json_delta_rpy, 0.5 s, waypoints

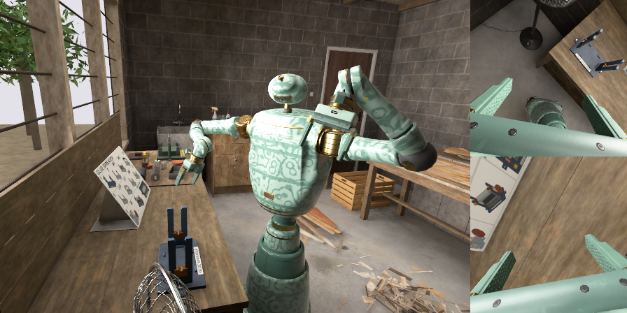R 360 -360 128, 30 -28 -91, -95 -22 -24, 110. L 378 329 442, 40 -13 -91, 5 -99 16, 110. Base. Camera 1073 660 616, -69 -67 -27, -70 71 4

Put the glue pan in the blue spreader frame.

{"right": {"position": {"x": -96.1, "y": -182.2, "z": -1.5}, "rotation": {"roll": 3.6, "pitch": 7.0, "yaw": -27.0}}, "left": {"position": {"x": -0.3, "y": 0.0, "z": 0.1}, "rotation": {"roll": 0.1, "pitch": 0.0, "yaw": 0.0}}, "base": {"forward": 0.0, "left": 0.1, "turn_left": 0.0}}
